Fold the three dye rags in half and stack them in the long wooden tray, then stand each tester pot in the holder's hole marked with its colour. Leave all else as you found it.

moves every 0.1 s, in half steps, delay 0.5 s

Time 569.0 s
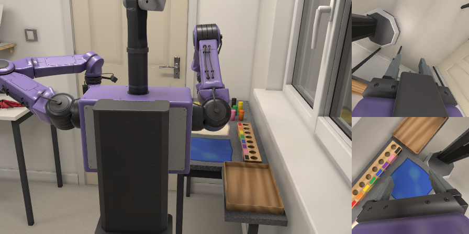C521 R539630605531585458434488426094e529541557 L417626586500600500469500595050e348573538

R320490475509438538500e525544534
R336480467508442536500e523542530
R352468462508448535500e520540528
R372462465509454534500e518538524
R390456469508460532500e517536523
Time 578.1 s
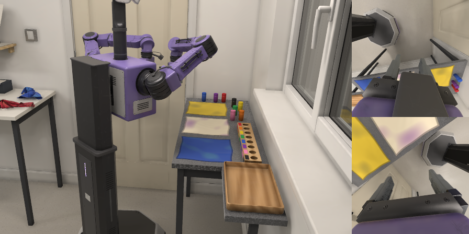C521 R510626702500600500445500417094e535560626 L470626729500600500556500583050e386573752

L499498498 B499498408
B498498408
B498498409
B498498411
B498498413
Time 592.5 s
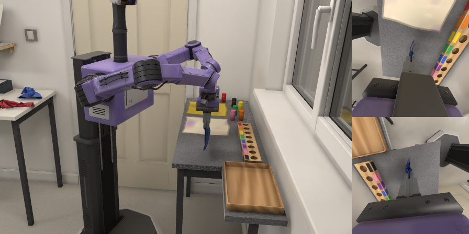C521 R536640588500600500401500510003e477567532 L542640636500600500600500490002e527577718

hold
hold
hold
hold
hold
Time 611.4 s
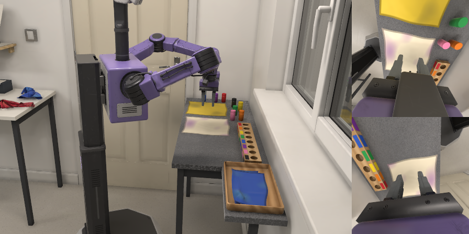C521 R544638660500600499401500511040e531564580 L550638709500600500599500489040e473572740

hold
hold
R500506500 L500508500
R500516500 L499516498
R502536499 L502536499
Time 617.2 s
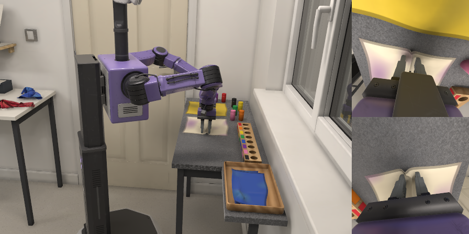C521 R544678661500600500401500510026e537584587 L550678709500600500599500490026e478591739

R502508499 L501508502
hold
hold
L501510502
R502510499
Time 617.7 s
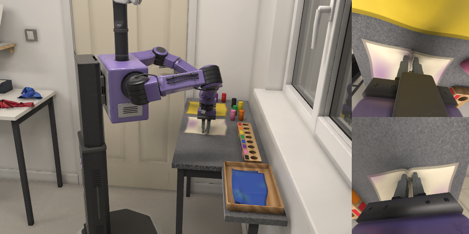C521 R544678661500600500401500511016e537584587 L550678709500600500599500490015e478591739

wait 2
R502510499500500500493 L501510502500500500493
R502508499
R503508501500500500497 L501510502500500500497
hold
R504510500498500501497 L501508502501500502497
hold
L501510502
R502508499
hold
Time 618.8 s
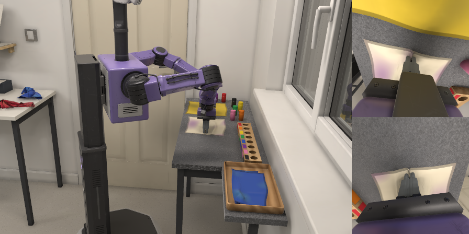C521 R544678661500600501401500511003e537584587 L550678709501600500599499490003e478591739

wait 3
R502504499 L501504502
R502498499 L501498502
R502484499 L501484502
R502468499 L501468502
R500450500 L500450500
R499438498 L499438498
R499432498e494464485 L500432500
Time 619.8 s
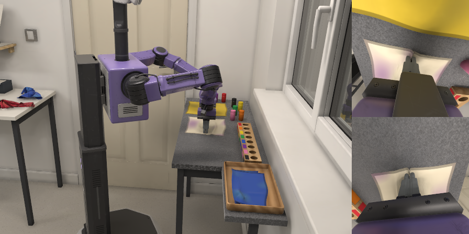C521 R544678661500600500401500511002e537583588 L550678709500600500599500490002e478591739

R500430500e494466485 L500432500
R500430500500500500500e493466483 L501430502
R500430500e492466486 L500430500
R500430500e491466487 L500430500
R500430500e491466487 L500430500498500501500
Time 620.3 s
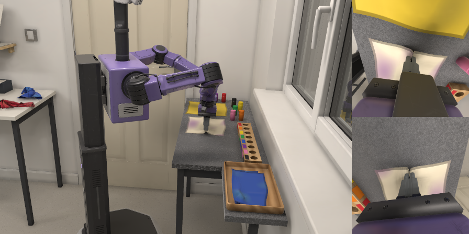C521 R544671661500600500401500511002e536578586 L550671709500600500599500490002e477587740

R499430498e489466488 L498430501
R499432498e489466488 L501430502
R499430498e488468491 L501430502
R498432501 L500430500
R500436500 L500434500
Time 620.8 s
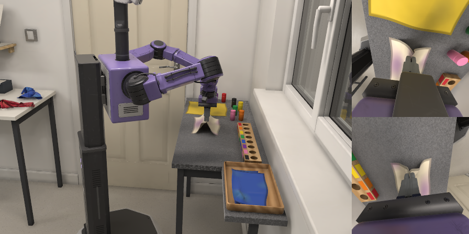C521 R544658661500600500401500511002e535572583 L550658709500600500599500489002e475580740

R499442498 L500442500
R499454498 L500454500
R500466500 L500468500
hold
hold
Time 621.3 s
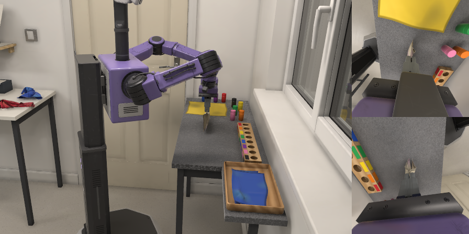C521 R544645661500600500401500511002e532566581 L550645709500600499599500490002e473574740

hold
hold
hold
hold
hold
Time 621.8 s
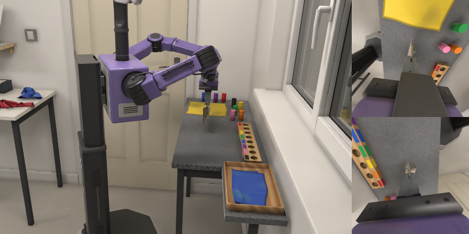C521 R544638661500600500401500511002e531563581 L550638709500600499599500490002e472571739

hold
B500500499
B500500493
B500500481
R501500497 B500500468
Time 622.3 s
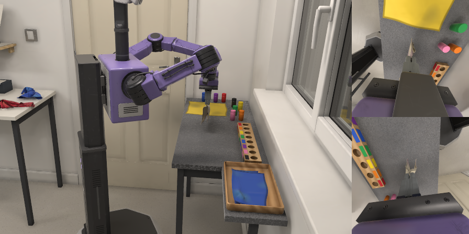C521 R544637661500600500401500511002e531563581 L550638709500600499599500490002e472571739

R502500495 L503498496 B500500456
B500500446
B500500436
R500498496 B500500428
L499500498 B500500422
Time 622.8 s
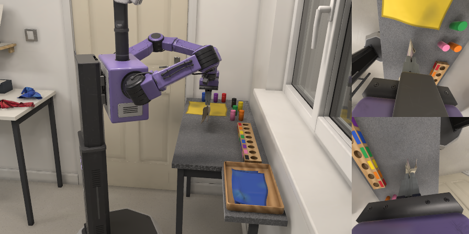C521 R545637658500600500401500514002e529563576 L552638706500600499599500487002e477571737

B500500418
L501500497 B500500416
B500500415
B500500416
B500500420
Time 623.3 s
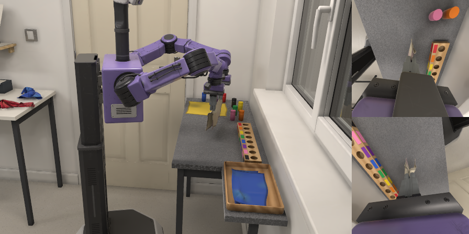C521 R549637629500600500407500537002e515563555 L568638674499600499593500464002e501571723

B500500426
R498500501 B500500433
L499498503 B500500441
B500500451
L500500504 B500500462
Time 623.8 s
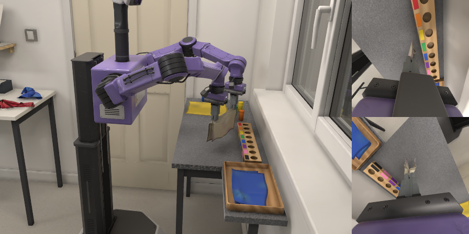C521 R545637597500600500420500560002e491563533 L575638636499600500580501440002e526571698

R499500503 L500500504 B500500475
B500500487
R502500504 L501500506
R502500504
hold
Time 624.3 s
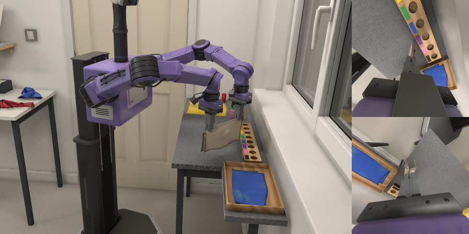C521 R536637573500600500434500575002e471563523 L574637605499600500566501425002e538571678

hold
R499500498499500498500
hold
hold
R498498501500500500500
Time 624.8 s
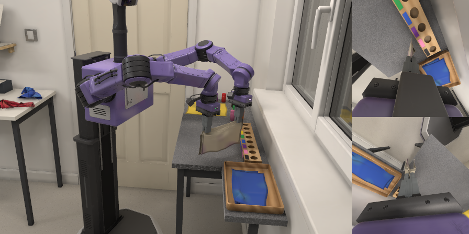C521 R535637570500600500437500577002e469563522 L573638601499600500564500423002e539571676

hold
hold
R499500498
hold
hold
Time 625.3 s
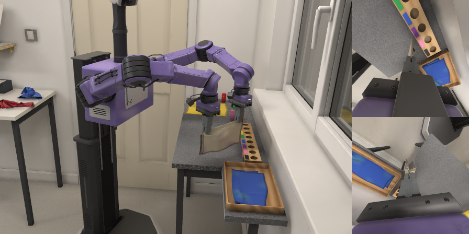C521 R535637570501600500436501577002e469563522 L573638601499600500564500423002e539571676

R500500500
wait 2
R502498495499498498500 L501498497499498498500
R506498485496496497500 L500498491496496497500
R513498470493490495500 L501496481494490494500
R520496453491486491500 L503496471490486490500
R529496436486482487500 L504496461488482486500
R535496426484478484500 L505496454484478484500
R540496419481476483500e483514473 L504496450483476482500
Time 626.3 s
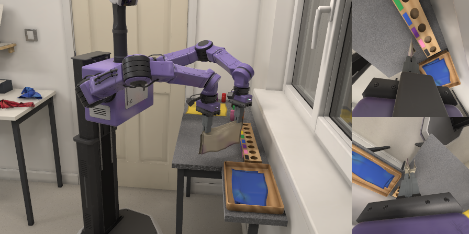C521 R535637570501600500436501577002e469563522 L573637600500600499564500423002e539571676

R541496416481474481500 L505494447482474480500
R543498415482474480500 L504496445482474480500
R544498414482474480500 L506496444483474477500
R543498415484474479500 L505498443483474477500
R543500415484474479500 L505498443485474476500
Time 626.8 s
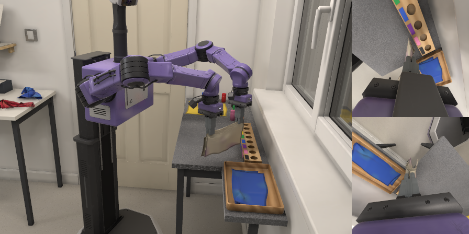C521 R540637559509599493428512568002e467563519 L574637594508599492572489431002e539572675

R543500415486474478500e473528463 L504500441485472476500
R543500417485472476500e473530463 L506500440486472478500
R544502419487472475500e473534463 L506502440487472475500
R548502421488472474500e474536464 L509502441487474475500
R552502424488474474500e479536470 L511502441488474474500
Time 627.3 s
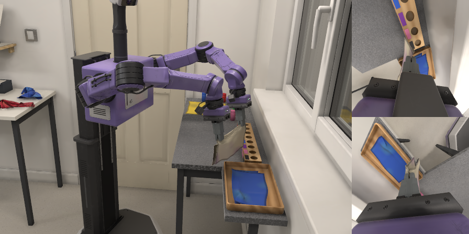C521 R547636545522597485421526555002e463567513 L575636584522597486579474445002e539572672

R557502425487474473500e481536474 L514502442488474474500
R561504428489474472500e486536478 L516504441489474472500
R563504431491474471500e488542479 L517506443489474472500
R564506433491474471500 L519506444491474471500
R562508434493474470500 L521508443491476471500
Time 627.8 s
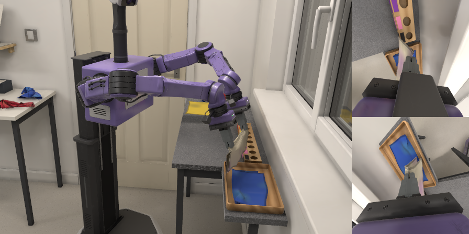C521 R556637530538591483417542538002e458573507 L576637574539591483582458462002e538572663

R563510436493476470500 L527510444494476472500
R563512436494478472500 L529514445495480473500
R566518441496482475500 L537516450496482475500
R568522449496486477500 L543520458495486478500
R567524464497490481500 L548524467497488481500
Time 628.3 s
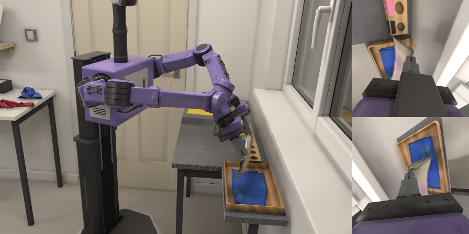C521 R568638516557581486422559520002e456580503 L580638562558581486578441480002e535573650

R564526474499492485500e539542522 L549526478497492486500
R551522486e535536522 L541522484
R536518492499498494500 L532518492499498494500
R520510496
R511504499
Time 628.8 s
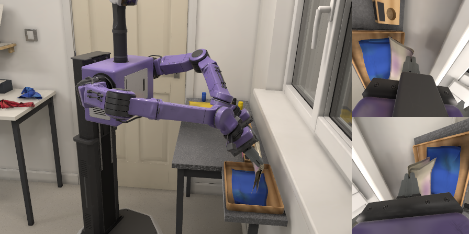C521 R579641506570571491429570510002e459587503 L585641553570571491571430490002e530580636

hold
hold
hold
hold
hold
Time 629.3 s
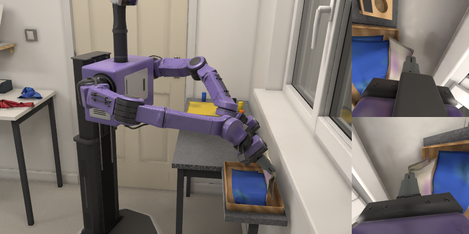C521 R587644503573567492433574507002e464592506 L592644551574567492567426493002e528585632

hold
hold
hold
hold
hold
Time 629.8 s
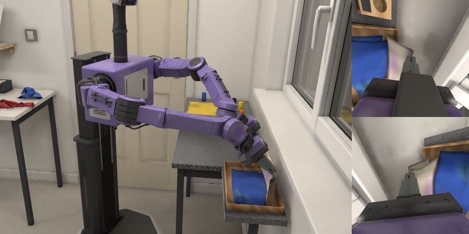C521 R587644503574567492433574507002e464592507 L592644551574567492567426493002e528585632

hold
hold
hold
hold
hold
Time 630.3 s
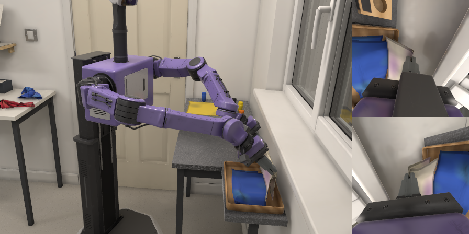C521 R587644503574567492433574507002e464592507 L592644551574567492567426493002e528585632

R501502502 L503502501
R503506501 L504506500
R505514502501498497500 L507514501
R506522499 L506522499499500498500
R498530501 L500530500
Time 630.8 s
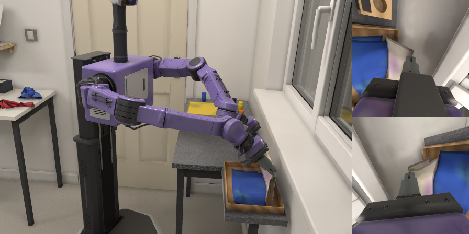C521 R587644503574567492433574507002e464592507 L592644551574567492567426493002e528585632

R488534502 L489534501
R477536504500500500500 L479534503
R470532503 L470534503500500500500
R465530503499500503500 L466532505501498502500
R462528502500500504500 L462530505500498504500
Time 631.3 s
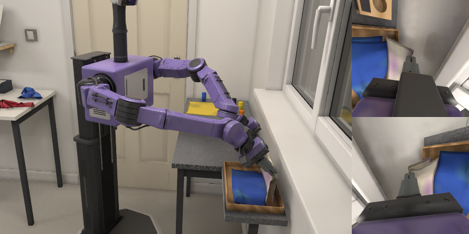C521 R588647503574567493434575507002e465594507 L593647551574567492567426493002e528587632

R462528505501500506500 L462528505501498506500
R461528503501500506500e472506481 L459526504501500506500
R462528505501500506500 L462528505501500506500
R462530505501500506500 L462530505501500506500
R463532504501500506500 L463532504501500506500
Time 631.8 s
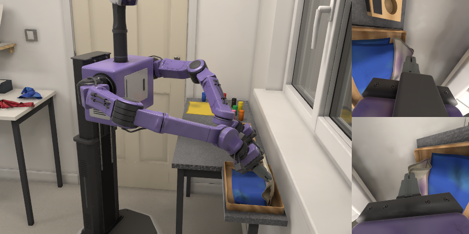C521 R583653503574567493433574507002e462594504 L588653551574567492567426493002e528588632

R463532504499500507500 L463532504501500506500
R463534504499500507500 L463532504499500507500
R463532504499500507500 L463532504499500507500
R463532504501498506500 L463532504499500507500
R463530504501498506500 L463530504501500506500
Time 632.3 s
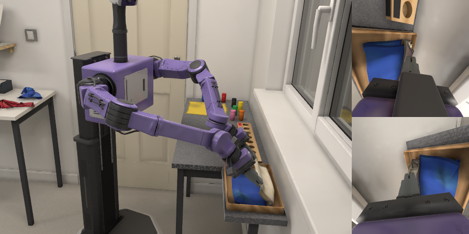C521 R576658504571570493430571508002e457595501 L581659552571570493570429493002e528588632

R462530505502498508500 L463530504501500506500
R461528503500500509500 L461528503501500506500
R463526504 L463526504501500506500
R466522505501500506500 L465522503501500506500
R472518504500500504500 L472518504
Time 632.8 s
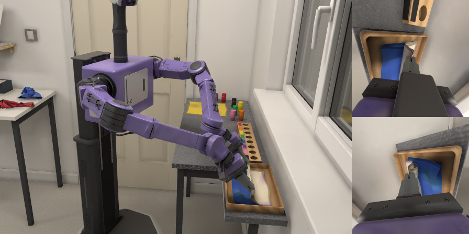C521 R569665505568573494427568507002e454595499 L575665553568573493573432493002e529590632

R480514502 L480512502500500504500
L489508501
hold
hold
R498500501
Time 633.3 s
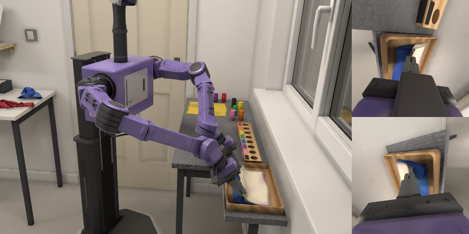C521 R562670506565576494424565508002e450595498 L567670553565576493575435492002e528591632

hold
hold
R500498500500500500514 L498498501500500500514
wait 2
L500500500
hold
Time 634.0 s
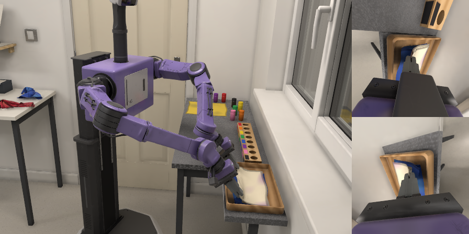C521 R561670506564576494424565508002e450595497 L567670553564577493576436492002e528591632

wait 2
R498498501e498504496 L498498501
R494496501e492504498 L494494501
R485490501e484500491 L486488503
R476480502500502500500e472494490 L475480504
R468470504 L466470505
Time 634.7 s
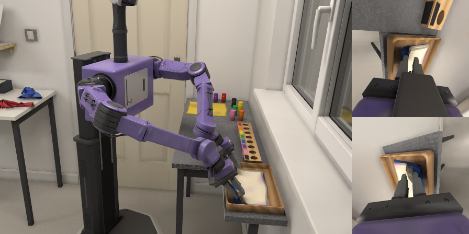C521 R561670506564576494424565508016e450595497 L566670553564577493576436492016e528591632

R462460505499502503500 L460460506
R458454507500500504500 L459452504500500504500
R457448505500500509500 L457448505501500506500
R460446506501500511500 L459446504501500511500
R462444505501500515500 L460446506500500513500
R463446504501500515500 L464448506502500517500
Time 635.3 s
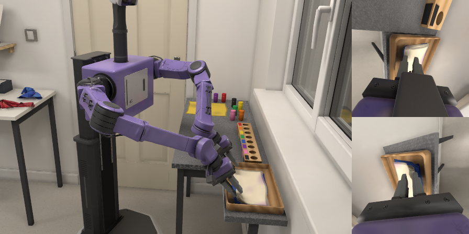C521 R557667506564576493424564508016e445594495 L562667554564576493576436492016e528587633

R469450506502500517500 L470450503502500517500
R474458503501500515500 L476458502501498515500
R483468502 L483466502502498512500
R489480501500500509500 L489478501
hold
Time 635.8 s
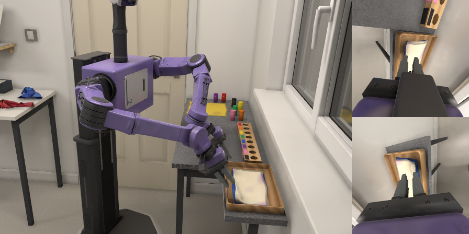C521 R550658507560580494421560509016e439589494 L555658555560580493579440492016e529580635

hold
R500498500
hold
hold
R499498503500500500524 L501500502500502500524
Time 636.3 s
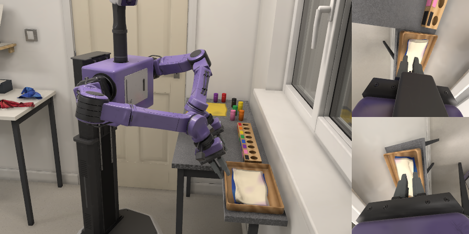C521 R546651507553584494416554509016e437586494 L551651555553585495584447491016e529576637

R498498508501502502500 L501500506501504502500
R494496519504506503500e503500501 L504498511502508504500
R487494539506514506500e508496502 L507494526504514507500
R481490561508522510500 L512490539506522511500
R473488583510530515500 L517486552510530515500
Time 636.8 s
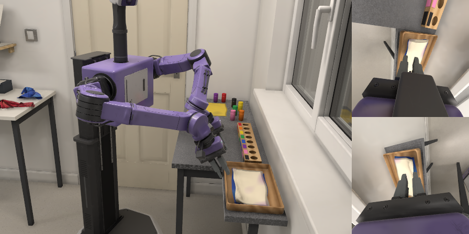C521 R546651507552585494415553509021e437585494 L551651555553585495584447491031e529576637

R468484600512538518500 L521484564512538518500
R465482610513540520500 L522484570513540520500
R464482613513542520500 L523482572513542520500
R463482616513542520500e553454535 L521482573514542522500
R462482614514544522500e556454540 L521482573516544521500
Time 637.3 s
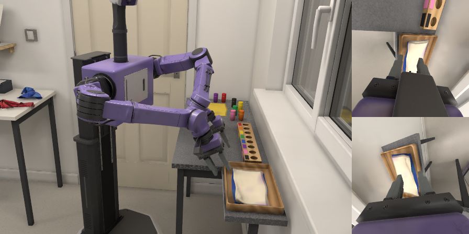C521 R543649516547588492415548521040e439584494 L553649561547588492585452479040e532575643

R462482614514544522500e559454545 L522482574516544521500
R461482617514544522500e555452547 L522482574516544521500
R461482617514542522500 L523482576514542522500
R462482619516542521500 L521482575514542522500
R462480619516542521500 L521482575514542522500
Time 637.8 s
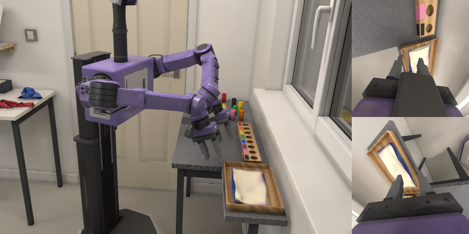C521 R537646537533594490419534547040e448575500 L557646574533594489581466453040e537573659

R462480619516542521500 L521480575513544520500
R462480619514542522500e546460564 L523480576515544519500
R463480616514542522500e543468563 L523480576515544519500
R465482610513540520500e539474559 L520482571515540519500
R470484599514536517500 L519484565512536518500
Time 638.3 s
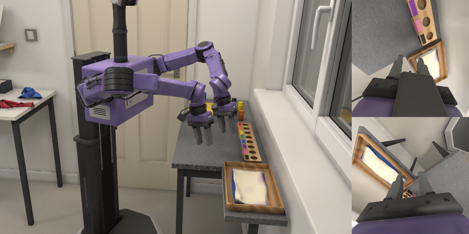C521 R530643559518598492432518571040e458566510 L561643588517598491568482429040e539572672

R474488578510528515500 L513488550510528515500
R482490555508520510500 L510490535508520510500
R489494534 L504494520506512506500
hold
R497498506
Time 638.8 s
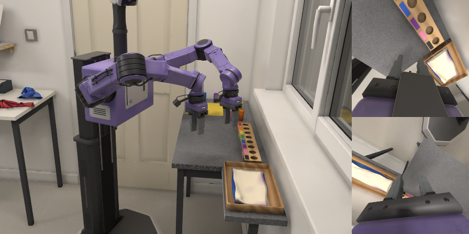C521 R524639579504600497451504587040e466560521 L565639601504600497549496413040e538570681

hold
hold
hold
B500500502
B500500506
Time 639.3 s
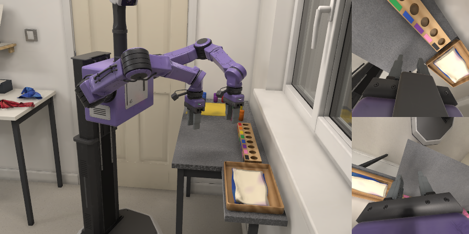C521 R522638585500600500457500590040e468558525 L566638605500600500543500410040e538570682

B500500513
B500500521
R501500502 L502500504 B500500528
B500500535
R501500502 B500500541
B500500548
B500500553
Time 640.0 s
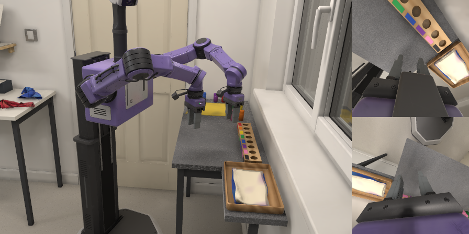C521 R523638589500600500453500588040e471558527 L567638610500600500546500411040e536570686

R499500503 B500500559
L499500503 B500500565
B500500570
B500500575
B500500578
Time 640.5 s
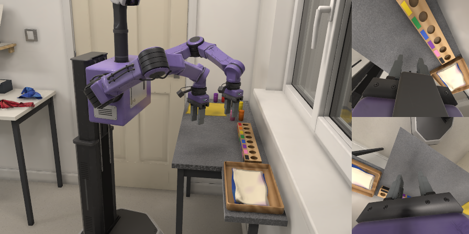C521 R528638602500600500441500581040e486558534 L568639630500600500558500419040e526570701

B500500582
L498498501 B500500585
B500500588
B500500590
B500500591
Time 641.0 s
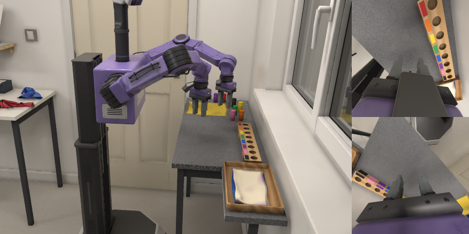C521 R531638627500600500423500564040e507558551 L563639664500600500576500435040e505570723

B500500592
B500500593
R498500501 B500500593
B500500592
B500500590
